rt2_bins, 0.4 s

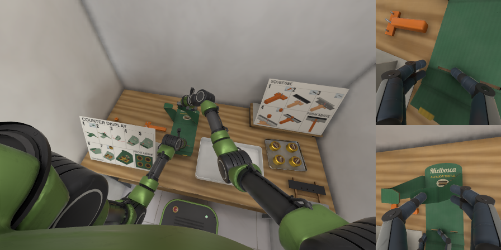R 684 143 176, 39 17 -90, 9 -99 -14, 46, tips 0 -32 145, 12 31 147, -12 31 146. L 495 194 32, 35 43 -83, 25 -90 -36, 48, tips 0 33 146, 12 -32 147, -12 -32 147. Base. Head 12 58. Camera 99 15 922, 52 11 -85, 21 -98 0

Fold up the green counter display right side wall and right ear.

0 128 118 118 126 128 128 161 128 128 128 128 128 128 128 128 128 128 128 128 128 128 128 131 128 128 128 128 128 128 128 128 128 128 128 128 128 128
